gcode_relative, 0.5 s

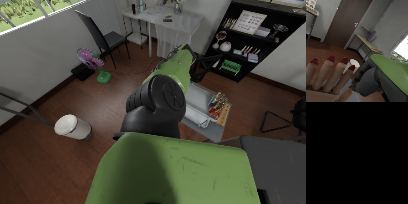R 115 -630 926, 21 14 -97, 88 41 25, 0, tips 16 42 124, 21 52 126, 6 45 63, -11 43 55. Base. Head -82 60. Camera 59 -66 1557, 7 -49 -87, -99 -14 0

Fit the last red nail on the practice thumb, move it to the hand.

G91 G1 X0.3 Y0.0 Z-3.2
